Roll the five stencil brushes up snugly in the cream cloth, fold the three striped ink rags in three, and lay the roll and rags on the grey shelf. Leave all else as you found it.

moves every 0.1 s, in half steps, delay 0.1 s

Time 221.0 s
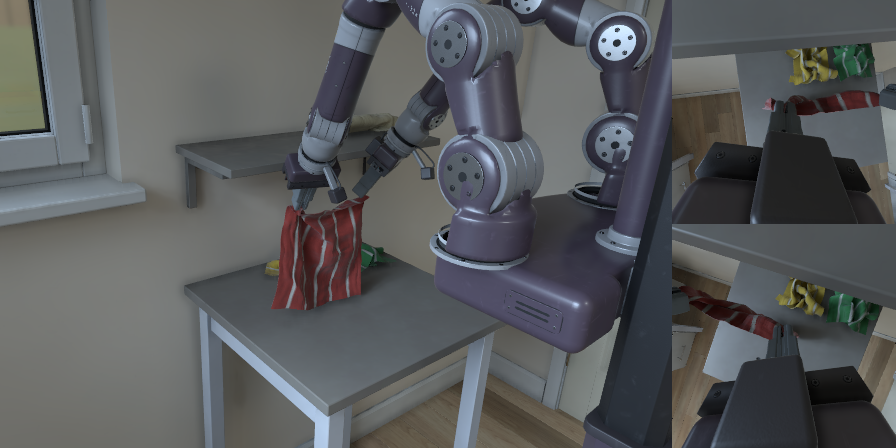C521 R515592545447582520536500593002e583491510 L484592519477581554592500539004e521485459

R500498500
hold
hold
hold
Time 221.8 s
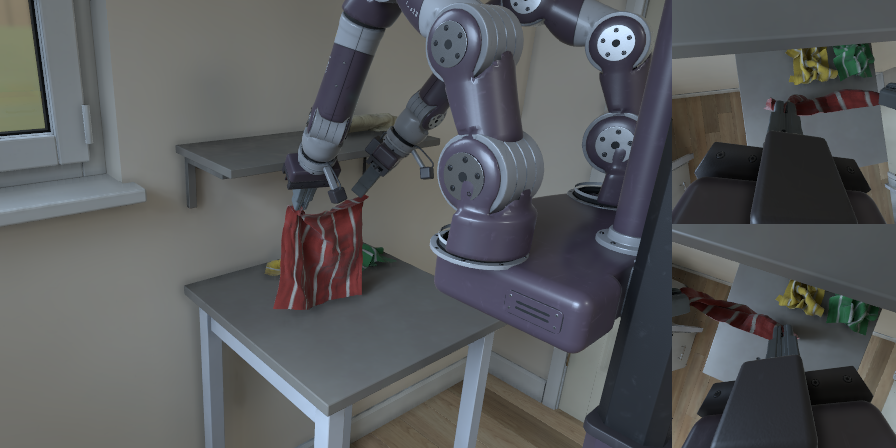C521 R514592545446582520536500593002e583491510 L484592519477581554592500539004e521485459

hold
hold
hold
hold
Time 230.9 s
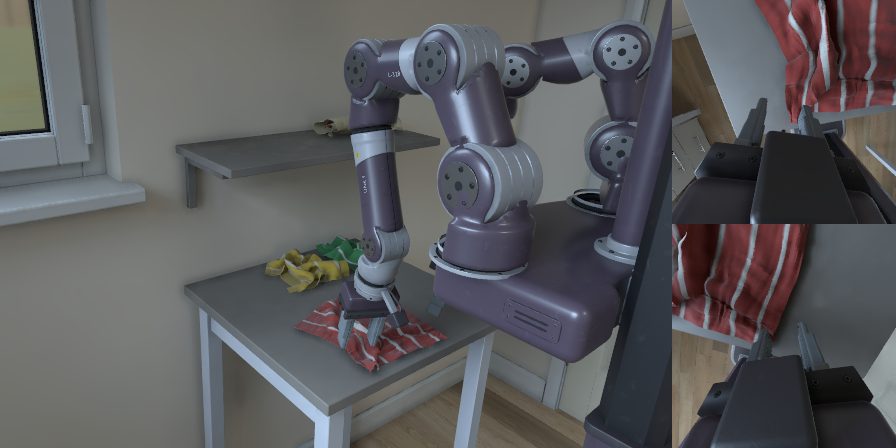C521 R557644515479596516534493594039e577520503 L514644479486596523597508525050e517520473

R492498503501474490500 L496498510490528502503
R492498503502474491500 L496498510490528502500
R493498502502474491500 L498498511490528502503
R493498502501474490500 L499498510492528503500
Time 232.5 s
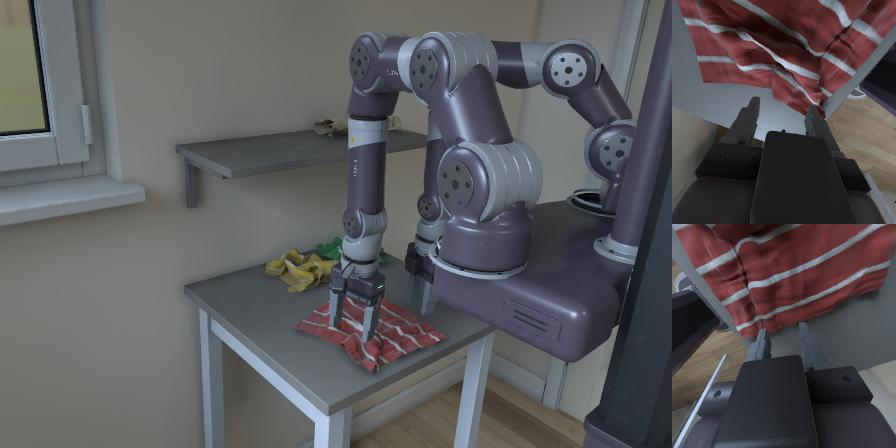C521 R550646517496600505453493588042e561519511 L513645488496600505579507440066e519518480

R494510498497476495500 L501510508494526498500
R496512499497484497500 L500510506496518499500
R498514499498492499500 L500514506498510499500
R498522499 L502524504
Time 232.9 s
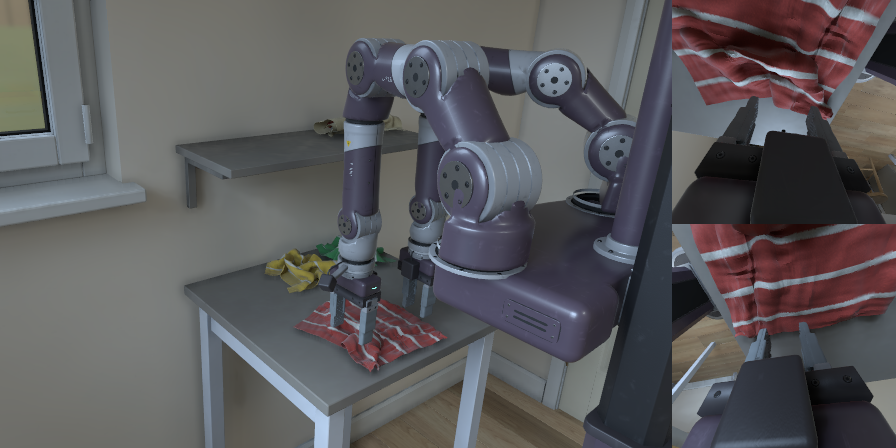C521 R548648517499600501438498578042e557522513 L512648490499600501566502425070e517522484

R498528499 L502532501
R501528498500500500500 L503530500
R500518500 L502520501
R503508500
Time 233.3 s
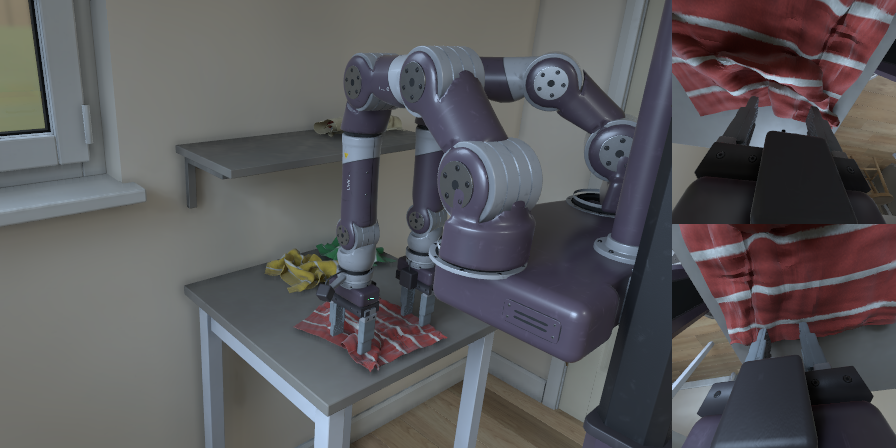C521 R548654517499600501437498578042e556527513 L513654491499600501565501424070e517527484

L501502498
R501498498
hold
hold
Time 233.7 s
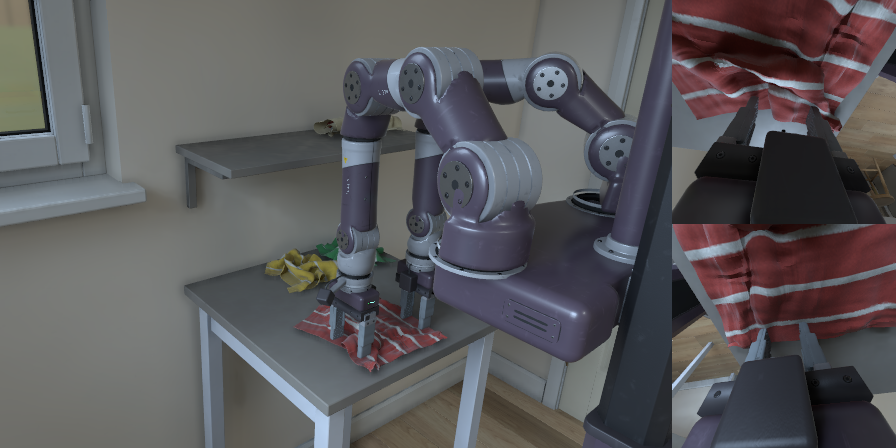C521 R548655517499600501437498578042e556528513 L513655491499600501566501424070e517528484

hold
R503500500
R503502500
L501500498
R501500498 L501502498
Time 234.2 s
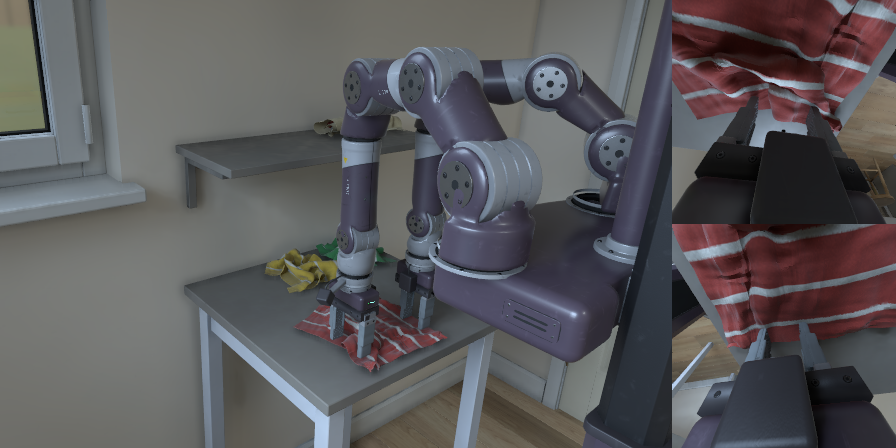C521 R548655517499600501437498578042e556529513 L513655491499600501566501424070e517528484

R501500498
R501502498 L500500500
L498500499
R501500498 L494502495
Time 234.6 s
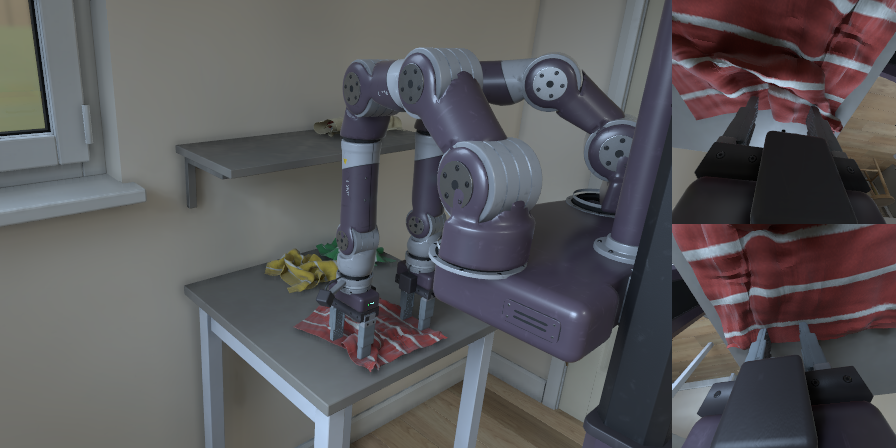C521 R548656517499600501437498578042e556529513 L512656491499600501566501424070e516529484

R501500498 L489500491
R501502498 L487500491
L485500490
R503502500 L485500490
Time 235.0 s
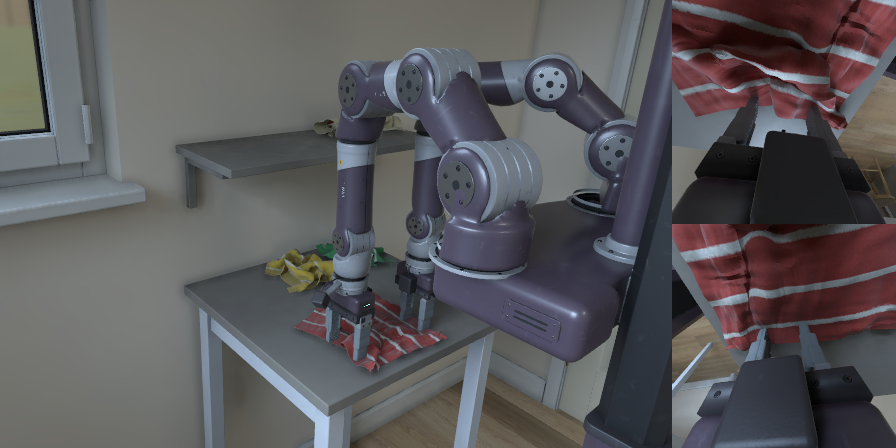C521 R548656517499600501437498578042e556530513 L510656490499600501565501424070e514529483

L485498487
L485500487
R501500498 L485500490
R501502498 L487500491
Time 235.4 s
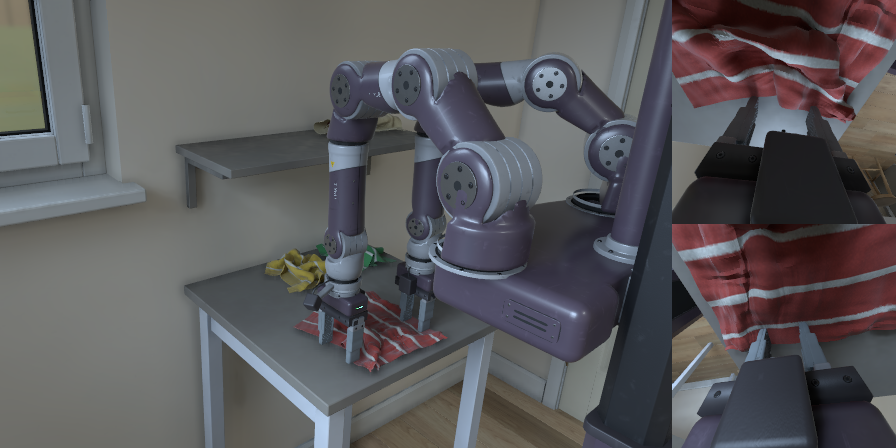C521 R548656517499600501437498578042e556530513 L506657487499600501566501424070e510529481

L487500491
L488500492
L494500495
hold
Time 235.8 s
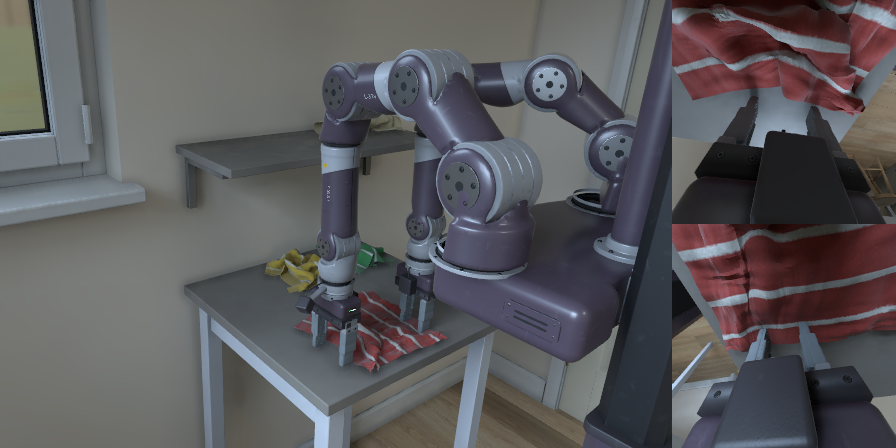C521 R548657517499600501437499578042e556530513 L503657486499600501566501424070e508530480

hold
hold
L503492500500502500497
L506488500
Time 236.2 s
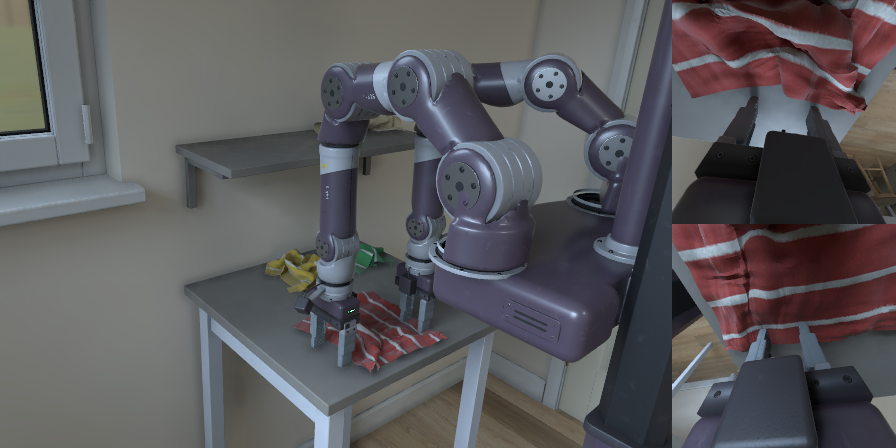C521 R548657517499600501437499578042e556530513 L503657486499600501566501424070e508530480

L508480499500504500492
L510476501500506500486
L511476502500506500500
L517482502500504500490
